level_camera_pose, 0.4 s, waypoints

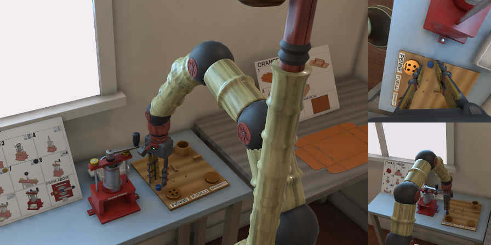R -57 1057 1230, 1 100 0, -79 1 62, 32. Camera 1118, 2 55 83, 100 -3 0
R486764557501600500421501562032

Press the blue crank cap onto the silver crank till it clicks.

R485765557
